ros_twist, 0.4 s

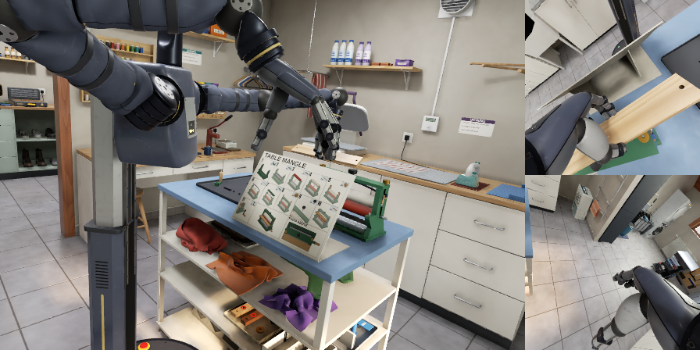R 391 -447 415, 0 0 -100, 100 0 0, 96, tips 15 -12 123, 21 106 124, 4 106 125, -13 107 122, -28 104 102. L 585 329 287, 25 34 -91, 56 72 42, 49, tips 15 -13 124, 24 -78 125, 6 -78 125, -10 -43 56, -22 -42 51. Base. Camera 346 -988 499, 0 97 -24, 99 2 10

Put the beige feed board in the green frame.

right_twist: {linear: {x: 0.002, y: 0.000, z: -0.001}, angular: {x: 0.00, y: 0.00, z: 0.00}}
right_gripper: {position: 0.096}
right_thumb: {thumb_x: 0.000, thumb_y: 0.000, thumb_z: 0.000}
right_index: {index_x: 0.000, index_y: 0.000, index_z: 0.000}
right_middle: {middle_x: 0.000, middle_y: 0.000, middle_z: 0.000}
right_ring: {ring_x: 0.000, ring_y: 0.000, ring_z: 0.000}
right_little: {little_x: 0.000, little_y: 0.000, little_z: 0.000}
left_twist: {linear: {x: -0.002, y: 0.003, z: -0.001}, angular: {x: 0.00, y: 0.00, z: 0.00}}
left_gripper: {position: 0.035}
left_thumb: {thumb_x: 0.000, thumb_y: 0.000, thumb_z: 0.000}
left_index: {index_x: 0.000, index_y: 0.000, index_z: 0.000}
left_middle: {middle_x: 0.000, middle_y: 0.000, middle_z: 0.000}
left_ring: {ring_x: 0.000, ring_y: 0.000, ring_z: 0.000}
left_little: {little_x: 0.000, little_y: 0.000, little_z: 0.000}
cmd_vel: {linear: {x: 0.000, y: 0.000}, angular: {z: -0.312}}
